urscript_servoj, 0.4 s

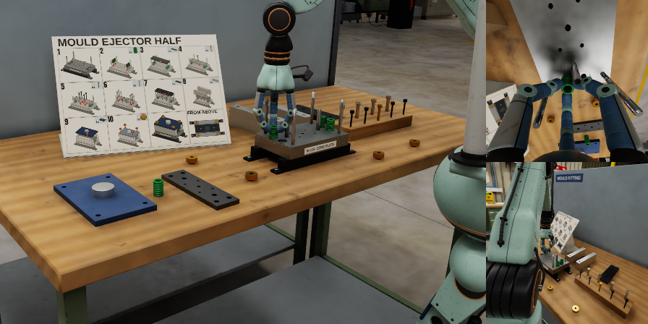R joints -47 33 97 -4 48 -90, 353 381 990, -1 0 -100, -76 65 1, 17, tips 0 -16 147, 16 9 147, -14 8 147. Torso joints 318. Base. Camera -606 1267 1380, 72 -60 -35, -63 -78 4
servoj([-0.8189, 0.5689, 1.6993, -0.0637, 0.8331, -1.5741])
rq_move(224)
set_thumb([0.000, -0.016, 0.147])
set_index([0.016, 0.009, 0.147])
set_middle([-0.014, 0.008, 0.147])
set_torso([0.318])
set_base([0.000, 0.000, 0.0000])

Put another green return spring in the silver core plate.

rq_move(202)
set_thumb([0.000, -0.022, 0.146])
set_index([0.020, 0.012, 0.146])
set_middle([-0.020, 0.011, 0.147])
